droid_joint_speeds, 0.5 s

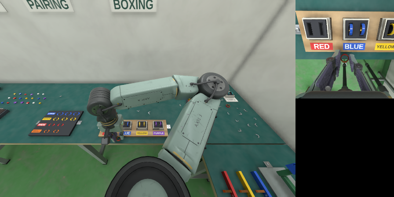R joints 43 102 -74 146 -69 89 -75, 446 144 37, 0 -1 -100, 0 -100 1, 23. Torso joints 574. Base. Head 0 45. Camera 237 0 506, 71 0 -71, 0 -100 0

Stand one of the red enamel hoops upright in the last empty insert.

[0.01, -0.01, -0.03, -0.03, -0.03, 0.01, -0.04, 0.82, 0.000, 0.000, 0.000, 0.000, 0.00, 0.00]
